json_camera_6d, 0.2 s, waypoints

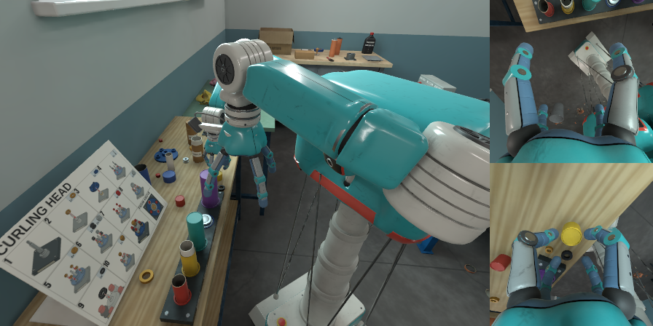R -114 10 1027, -1 83 56, 95 18 -26, 54, tips 0 -34 123, 33 0 123, 0 33 123, -34 0 123. L -6 32 494, -2 82 57, -52 -49 70, 126, tips 0 73 123, 73 0 123, 0 -73 123, -73 0 123. Base. Camera 663, 2 -82 -57
{"right": {"position": [-0.114, 0.010, 1.027], "rotation": [0.316, -0.530, 0.787, 0.949, 0.183, -0.258], "gripper": 0.054, "thumb": [0.000, -0.034, 0.123], "index": [0.033, 0.000, 0.123], "middle": [0.000, 0.033, 0.123], "ring": [-0.034, 0.000, 0.123]}, "left": {"position": [-0.006, 0.032, 0.494], "rotation": [-0.856, 0.283, -0.432, -0.516, -0.494, 0.700], "gripper": 0.126, "thumb": [0.000, 0.073, 0.123], "index": [0.073, 0.000, 0.123], "middle": [0.000, -0.073, 0.123], "ring": [-0.073, 0.000, 0.123]}, "base": [0.000, 0.000, 0.000]}

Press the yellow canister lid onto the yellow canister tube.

{"right": {"position": [-0.114, 0.010, 1.027], "rotation": [0.316, -0.531, 0.786, 0.949, 0.184, -0.257], "gripper": 0.054, "thumb": [0.000, -0.034, 0.123], "index": [0.033, 0.000, 0.123], "middle": [0.000, 0.034, 0.123], "ring": [-0.034, 0.000, 0.123]}, "left": {"position": [-0.006, 0.032, 0.494], "rotation": [-0.856, 0.283, -0.432, -0.516, -0.494, 0.700], "gripper": 0.126, "thumb": [0.000, 0.073, 0.123], "index": [0.073, 0.000, 0.123], "middle": [0.000, -0.073, 0.123], "ring": [-0.073, 0.000, 0.123]}, "base": [0.000, 0.000, 0.000]}
